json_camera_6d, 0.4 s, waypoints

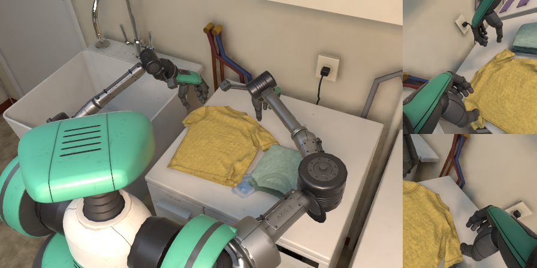R 185 -71 1247, 10 68 72, 23 -72 65, 36, tips 15 21 124, 21 72 125, 4 72 126, -13 72 121, -28 74 109. L -21 -103 1291, 13 71 69, -88 40 -24, 36, tips 15 -22 124, 21 -72 125, 4 -72 125, -13 -73 122, -28 -74 109. Base. Camera 1831, -9 -69 -71
{"right": {"position": [0.185, -0.071, 1.247], "rotation": [-0.967, -0.103, 0.234, 0.234, -0.724, 0.649], "gripper": 0.036, "thumb": [0.015, 0.021, 0.124], "index": [0.021, 0.072, 0.125], "middle": [0.004, 0.072, 0.126], "ring": [-0.013, 0.072, 0.121], "little": [-0.028, 0.074, 0.109]}, "left": {"position": [-0.021, -0.103, 1.291], "rotation": [0.453, 0.578, -0.679, -0.882, 0.403, -0.245], "gripper": 0.036, "thumb": [0.015, -0.022, 0.124], "index": [0.021, -0.072, 0.125], "middle": [0.004, -0.072, 0.125], "ring": [-0.013, -0.073, 0.122], "little": [-0.028, -0.074, 0.109]}, "base": [0.000, 0.000, 0.000]}

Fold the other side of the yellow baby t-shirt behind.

{"right": {"position": [0.198, -0.051, 1.204], "rotation": [-0.986, -0.030, 0.165, 0.135, -0.728, 0.672], "gripper": 0.036, "thumb": [0.015, 0.021, 0.125], "index": [0.021, 0.072, 0.125], "middle": [0.004, 0.072, 0.126], "ring": [-0.013, 0.072, 0.121], "little": [-0.028, 0.074, 0.109]}, "left": {"position": [-0.051, -0.055, 1.216], "rotation": [0.251, 0.680, -0.689, -0.964, 0.244, -0.110], "gripper": 0.036, "thumb": [0.015, -0.022, 0.124], "index": [0.021, -0.072, 0.125], "middle": [0.004, -0.072, 0.125], "ring": [-0.013, -0.073, 0.121], "little": [-0.028, -0.074, 0.109]}, "base": [0.000, 0.000, 0.000]}
